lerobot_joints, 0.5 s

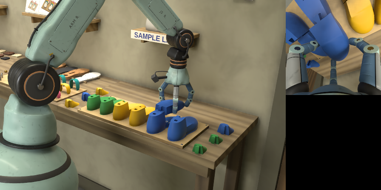R joints 24 22 103 7 44 -56, 433 -193 79, 2 0 -100, 89 46 2, 78, tips 0 -44 147, 45 26 147, -39 23 147. Torso joints 205. Base. Camera -596 -747 552, 77 53 -35, 57 -82 3
{"j1.pos": 23.7, "j2.pos": 22.5, "j3.pos": 102.7, "j4.pos": 7.1, "j5.pos": 44.4, "j6.pos": -55.8, "grip.pos": 55, "thumb_x.pos": 0.0, "thumb_y.pos": -43.8, "thumb_z.pos": 146.6, "index_x.pos": 44.6, "index_y.pos": 25.8, "index_z.pos": 146.5, "middle_x.pos": -39.2, "middle_y.pos": 23.0, "middle_z.pos": 146.5, "t1.pos": 205.0, "forward.pos": 0.0, "left.pos": 0.0, "turn_left.pos": 0.0}

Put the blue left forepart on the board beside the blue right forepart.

{"j1.pos": 23.0, "j2.pos": 26.9, "j3.pos": 103.7, "j4.pos": 6.8, "j5.pos": 39.3, "j6.pos": -56.3, "grip.pos": 44, "thumb_x.pos": 1.0, "thumb_y.pos": -39.8, "thumb_z.pos": 146.2, "index_x.pos": 31.1, "index_y.pos": 19.5, "index_z.pos": 145.4, "middle_x.pos": -28.6, "middle_y.pos": 20.3, "middle_z.pos": 144.8, "t1.pos": 205.1, "forward.pos": 0.2, "left.pos": 0.0, "turn_left.pos": 0.0}
